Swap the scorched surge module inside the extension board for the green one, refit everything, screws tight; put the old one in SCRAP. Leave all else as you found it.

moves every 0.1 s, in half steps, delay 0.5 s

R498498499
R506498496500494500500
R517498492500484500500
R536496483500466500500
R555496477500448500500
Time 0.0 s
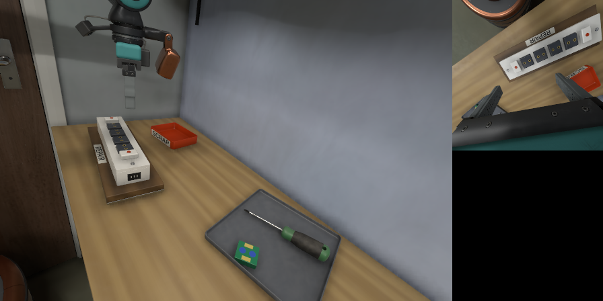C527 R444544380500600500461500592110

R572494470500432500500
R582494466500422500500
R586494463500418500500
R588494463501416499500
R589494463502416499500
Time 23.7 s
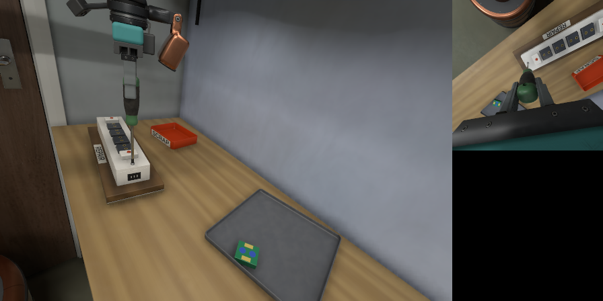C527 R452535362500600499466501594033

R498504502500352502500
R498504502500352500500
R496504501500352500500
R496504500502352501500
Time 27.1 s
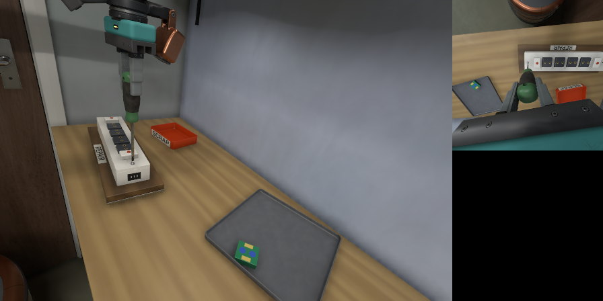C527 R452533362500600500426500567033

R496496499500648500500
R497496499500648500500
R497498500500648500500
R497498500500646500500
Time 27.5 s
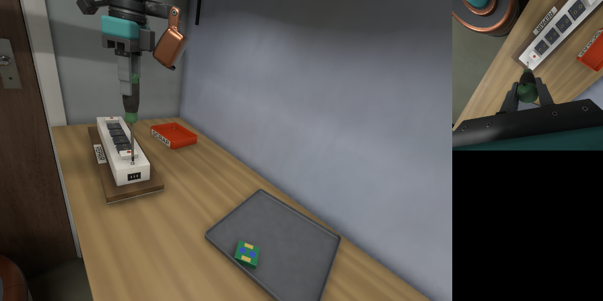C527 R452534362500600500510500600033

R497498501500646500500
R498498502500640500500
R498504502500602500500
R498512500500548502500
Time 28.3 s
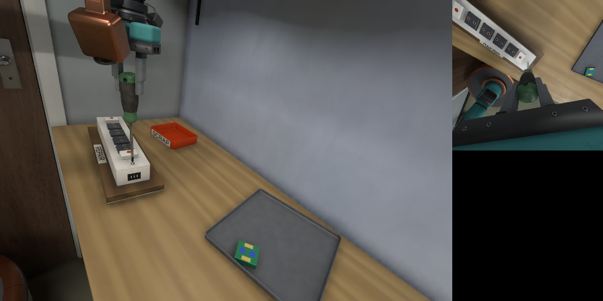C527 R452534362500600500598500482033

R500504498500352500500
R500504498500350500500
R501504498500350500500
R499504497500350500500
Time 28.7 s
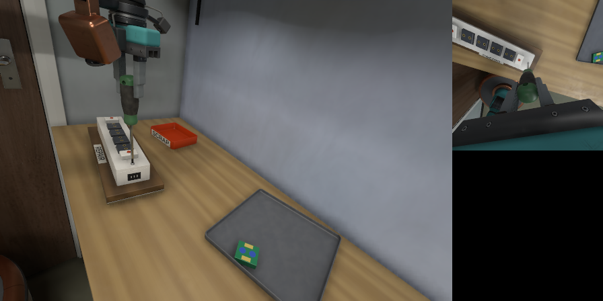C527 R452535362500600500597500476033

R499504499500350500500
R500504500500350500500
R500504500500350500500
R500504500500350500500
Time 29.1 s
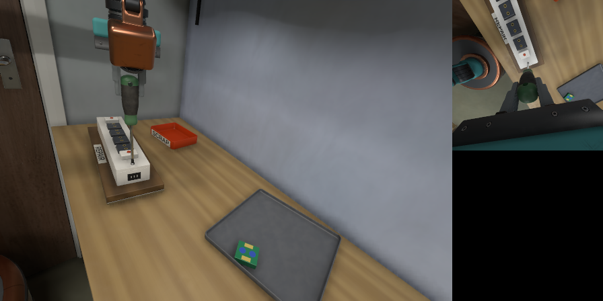C527 R452535362500600500585500553033

R500504500502352500500
R500504500502352500500
R500504500502350501500
R500504503502350501500
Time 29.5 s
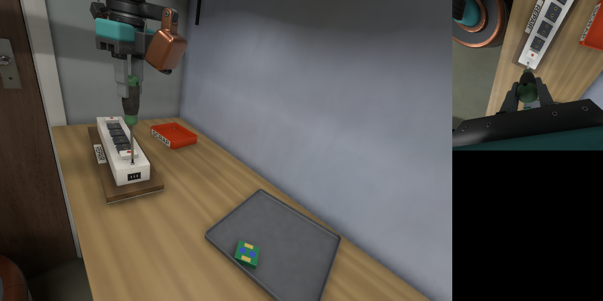C527 R452535362500600500517500599033

R500504503501350502500
R499504503500350500500
R498504501500350500500
R496504500500350500500
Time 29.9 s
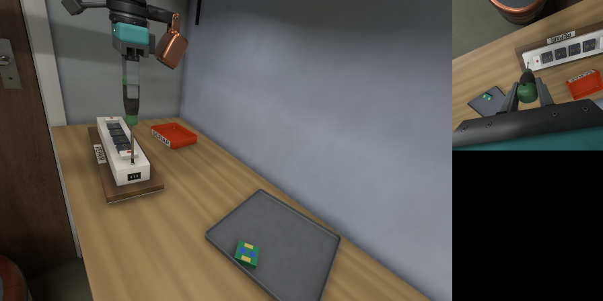C527 R452535362500600500439501579033

R498504502500350502500
R497504501499350502500
R497504501499350502500
R496504499501358501500
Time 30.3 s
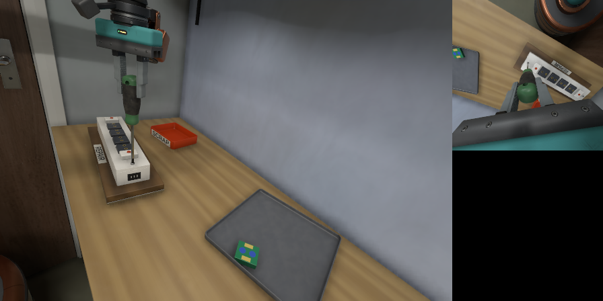C527 R452535363500600500400500508033

R496504501500398500500
R497504499500442500500
R498504500
hold
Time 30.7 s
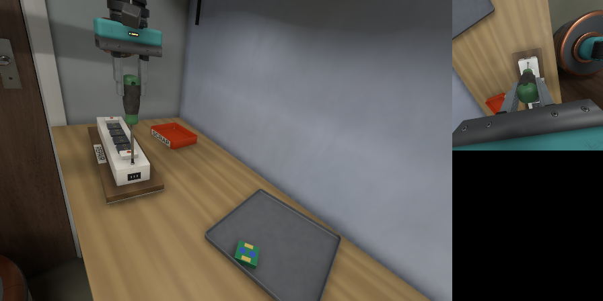C527 R452535363500600500427500432033

hold
hold
R498496500
R498490500500506502500
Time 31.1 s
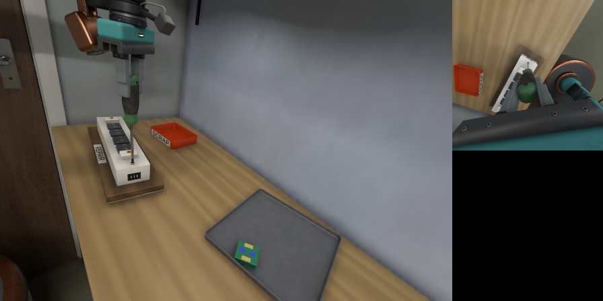C527 R452535363501600500482500402033

R500486500500546502500
R500486498500590500500
R500490498502628500500
R499496496502642499500
R498496497502646499500
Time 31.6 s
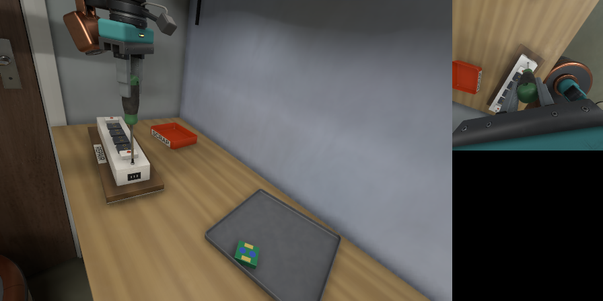C527 R452535363500600500484500401033

R499498496500646500500
R500498497500646500500
R499498497500648500500
R498498498500648498500
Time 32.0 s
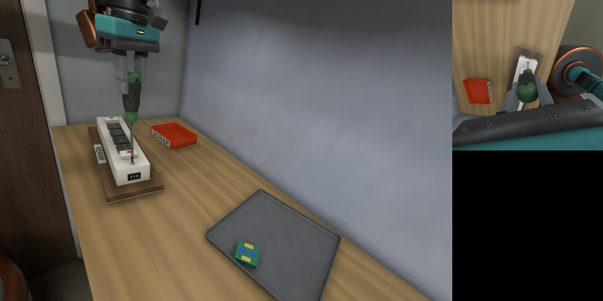C527 R452533363500600500448499414033

R496496496500648498500
R497496497500646500500
R497496497500646500500
R496498498500646500500
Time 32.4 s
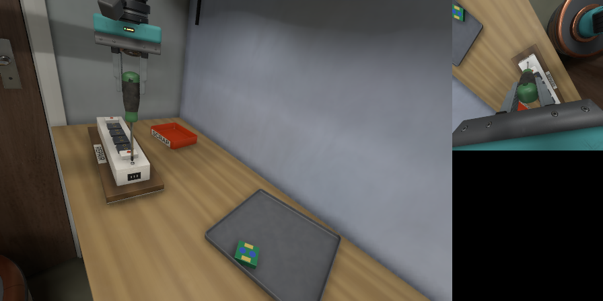C527 R452533363500600500402500480033

R496498499500648500500
R497498498500648500500
R496498499500648500500
R496498500500648500500
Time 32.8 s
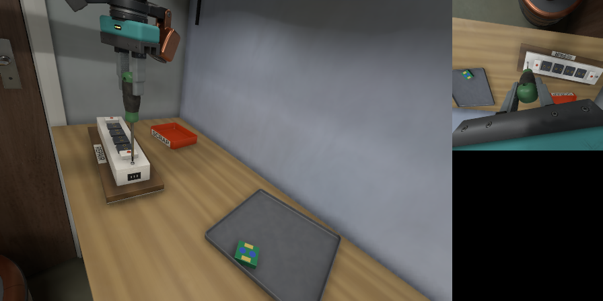C527 R452533362500600500419500559033

R496498500500648500500
R496496499500648500500
R497496499500646500500
R497496500500646500500
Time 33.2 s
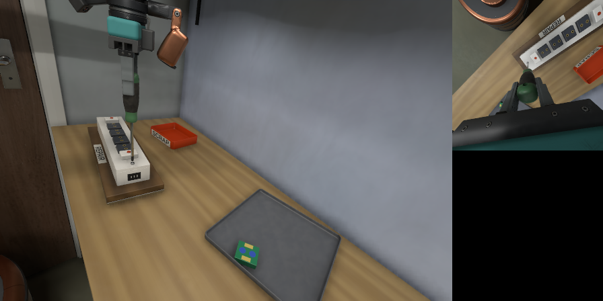C527 R452533362500600500479500598033

R496498502500646500500
R497498503500648500500
R498500501500640502500
R500504500500602502500
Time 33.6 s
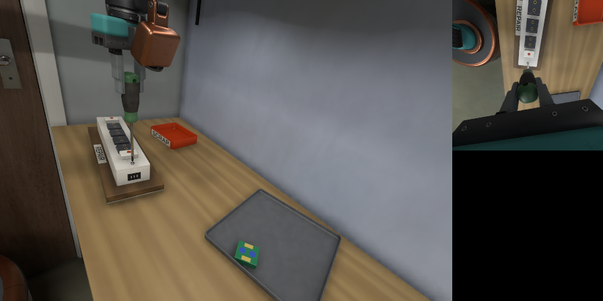C527 R452533362500600500566500575033

R500512500500548502500
R499512498500474500500
R497508499500414500500
R497506497500374500500
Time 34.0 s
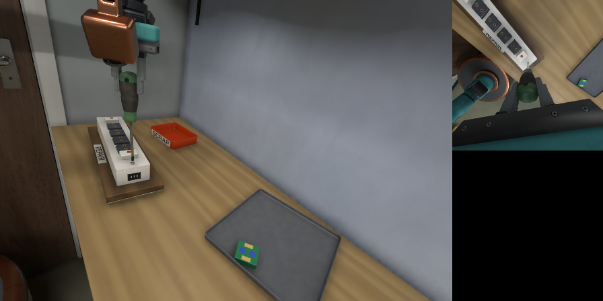C527 R451533362501600500600499502033

R500504498500356500500
R500504496500352500500
R498504498500350500500
R499504497500352500500
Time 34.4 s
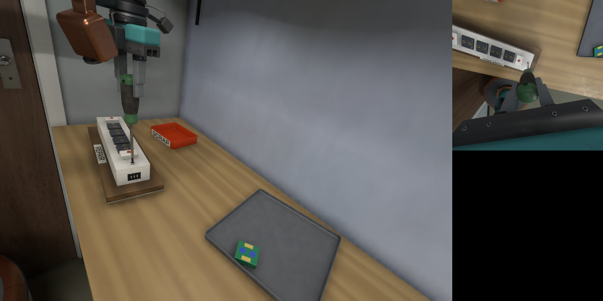C527 R452535363500600500593500463033

R499504497500352500500
R501504499500352500500
R502504499500350500500
R500504500500350500500
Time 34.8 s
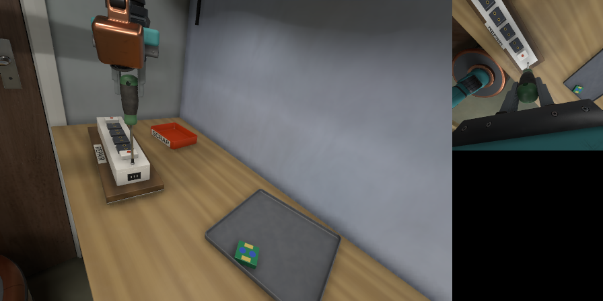C527 R452535362500600500594500535033

R500504500500350500500
R500504500500350500500
R500504500500350500500
R500504500502352501500
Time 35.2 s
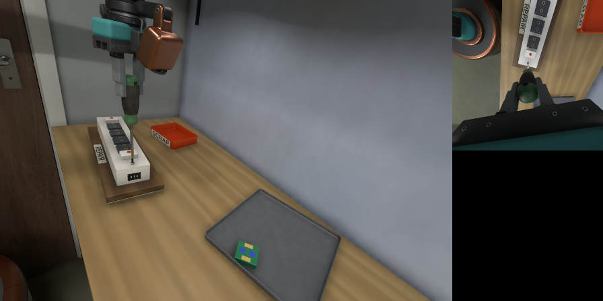C527 R452535362500600500547500588033

R500504500502352501500
R498504501501352502500
R499504503500350500500
R499504502500350500500
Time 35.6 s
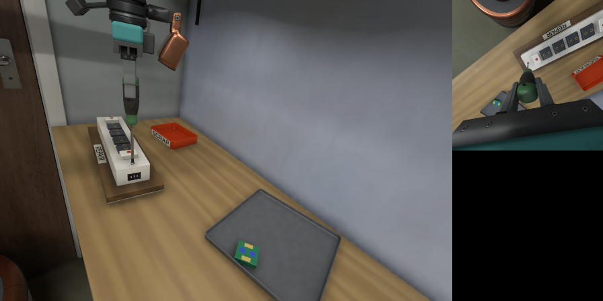C527 R452535362500600500456501590033

R498504502500350500500
R498504502500350502500
R497504501500350500500
R497504501500350500500
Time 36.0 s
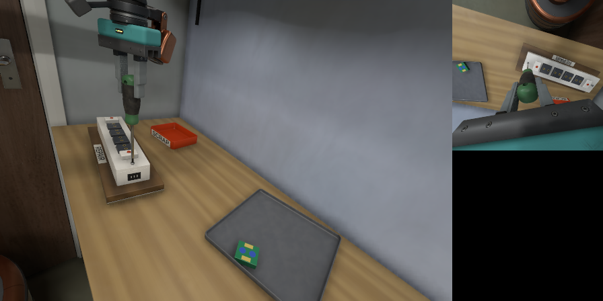C527 R452535362500600500404500529033

R497504500500358500500
R497504499500398500500
R498504501500442500500
hold
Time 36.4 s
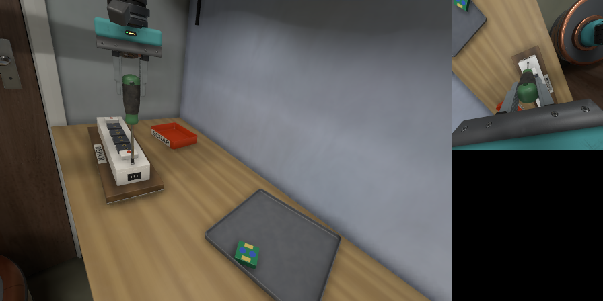C527 R452535363500600500414500448033

hold
hold
R498504498
R498500498
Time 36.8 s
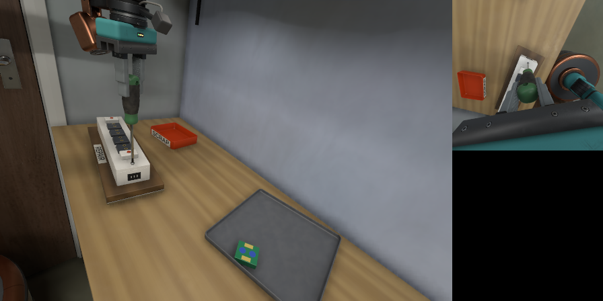C527 R452535363500600500476500403033

R498492498
R498488498500524500500
R500486498500570500500
R500488498502612500500
R499494498502638499500
R499496498502644499500
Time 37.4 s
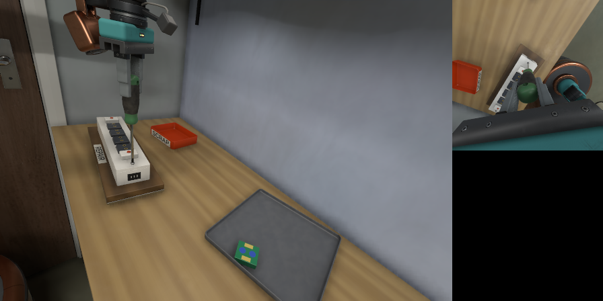C527 R452535363500600500485500401033

R499496498500646500500
R500496497500646500500
R499498497500648500500
R497498495503648499500
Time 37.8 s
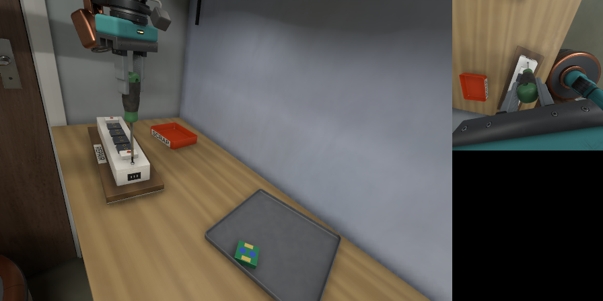C527 R452533363500600500457500410033

R496498496502648498500
R496496496502646500500
R497498497500646500500
R497498499500646500500
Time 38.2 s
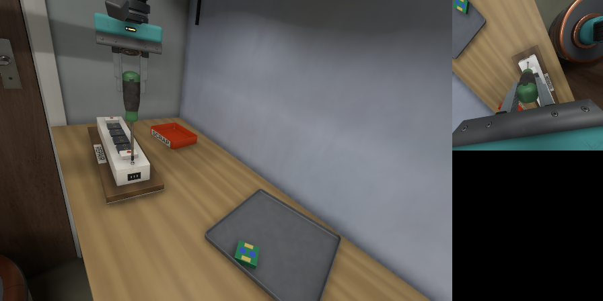C527 R452533363500600500405500470033

R497498497500648500500
R496496499500648500500
R496496498500648500500
R496498499500648500500
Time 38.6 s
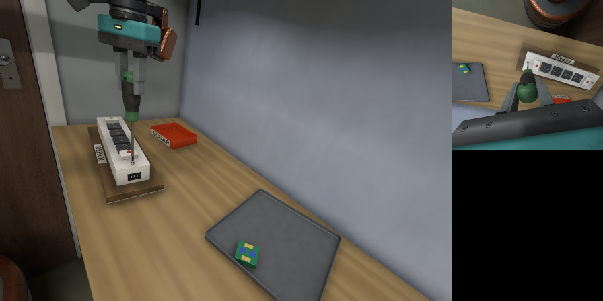C527 R452533362500600501414500550033

R496498500500648500500
R496498501500646500500
R496498500500646500500
R496498501500646500500
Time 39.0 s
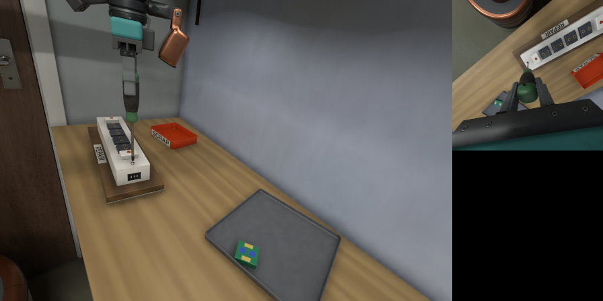C527 R452533362500600500479500598033

R497498500500648500500
R497496501500648500500
R499496502499648502500
R500502502500622502500
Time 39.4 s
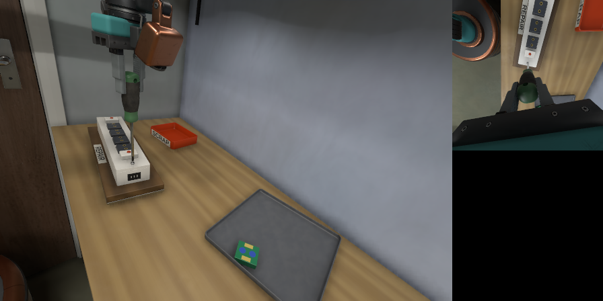C527 R452533362500600500558500581033

R498510500500578500500
R498514499500510500500
R497510497502442499500
R498506496500390500500
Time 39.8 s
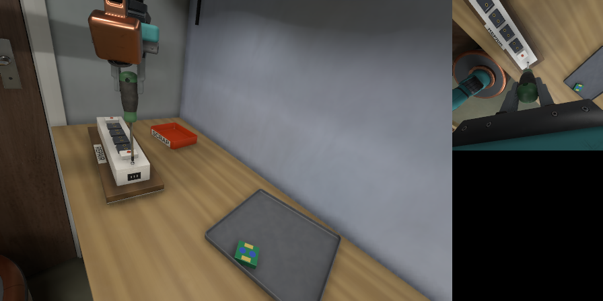C527 R451533362501600500597499522033

R499506498499362503500
R500504498498354500500
R500504498500352500500
R499504498500352500500
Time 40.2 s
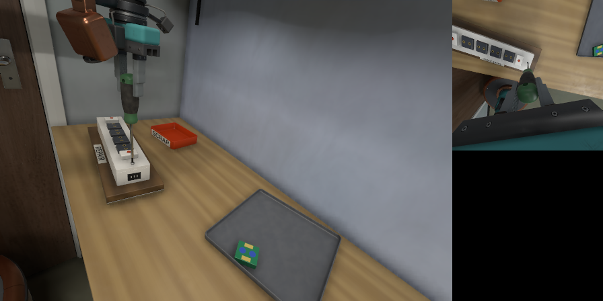C527 R452534363500600500592500461033

R499504497500350500500
R500504497500350500500
R500504497500350500500
R502504499500350500500
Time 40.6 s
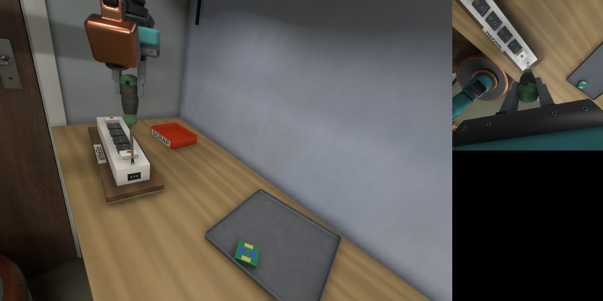C527 R452535362500600500597500525033

R502504499500350500500
R500504500500350500500
R500504500500352500500
R500504500500352500500
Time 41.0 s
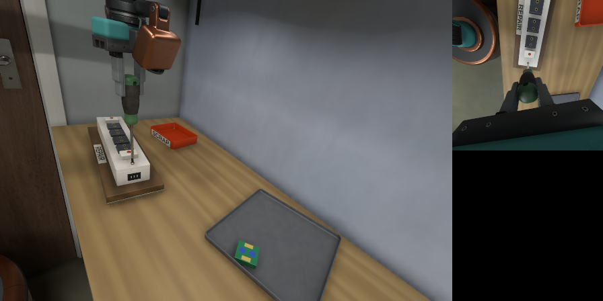C527 R452535362500600500547500588033

R500504500502350501500
R500504500501350501500
R498504501501350502500
R499504503500350500500
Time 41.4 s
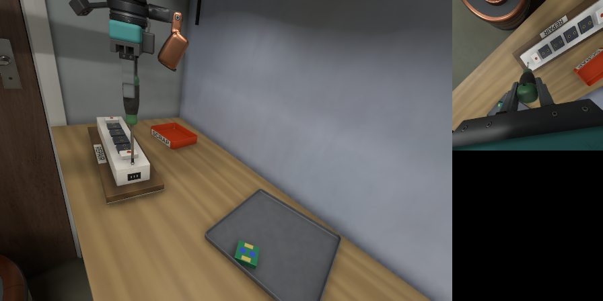C527 R452535362500600499466500594033

R498504502500350500500
R498504502500350500500
R498504501500352502500
R497504501500352500500
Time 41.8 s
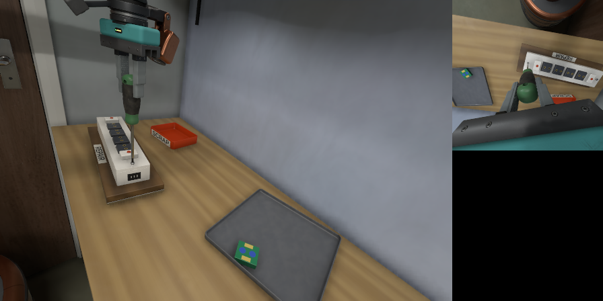C527 R452535362500600500408500538033

R497504500500350500500
R497504500501374502500
R497504499500420500500
hold
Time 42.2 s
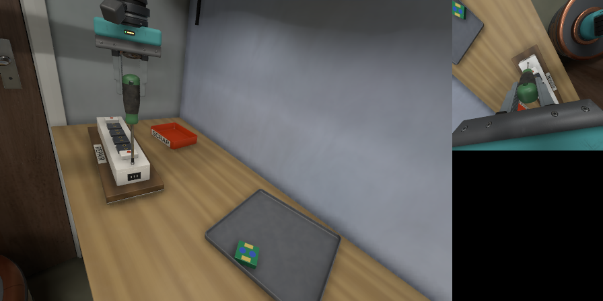C527 R452535363500600500410500457033

R496504501500488500500
hold
hold
R498496498
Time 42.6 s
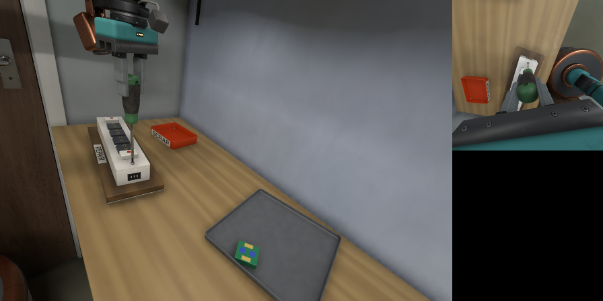C527 R452535363500600500469500405033

R500488498500506502500
R500486498500546502500
R500486498500590500500
R498492498500628500500
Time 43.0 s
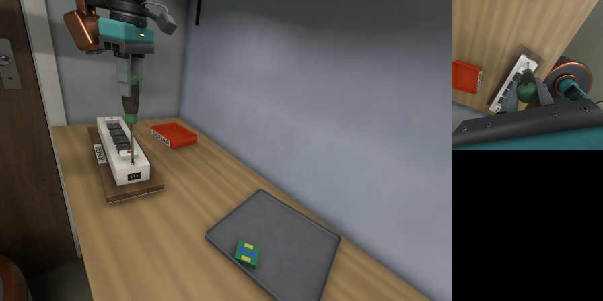C527 R452535363501600500484500401033

R499496498501642497500
R499496498502646499500
R500496497501646499500
R498496496501648498500
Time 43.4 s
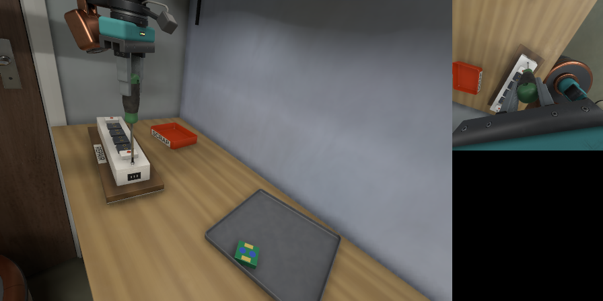C527 R452534363500600500479500402033

R497498497500648500500
R497498495500648500500
R498498496500646500500
R497498497500646500500
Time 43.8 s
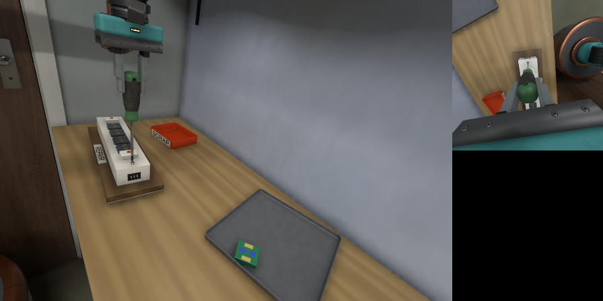C527 R452533363500600500418500442033

R497498497501648497500
R496496498500648497500
R496496499501648499500
R496496500500646500500
